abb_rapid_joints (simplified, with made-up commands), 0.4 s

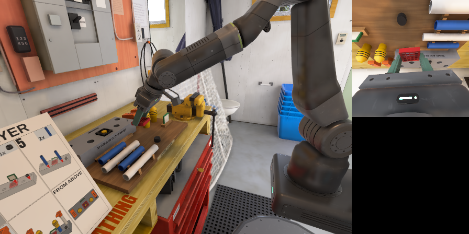R joints -23 34 84 -17 37 -152, 619 139 112, 50 1 -87, -9 100 -4, 48. Torso joints 352. Base. Camera 244 637 376, 39 -83 -39, -91 -41 -3
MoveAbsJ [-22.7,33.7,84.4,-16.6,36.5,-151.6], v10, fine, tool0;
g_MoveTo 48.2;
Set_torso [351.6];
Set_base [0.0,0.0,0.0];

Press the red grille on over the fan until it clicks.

MoveAbsJ [-24.9,45.2,63.5,-17.1,47.8,-148.1], v300, fine, tool0;
g_MoveTo 38.3;
Set_base [0.0,-0.1,0.0];
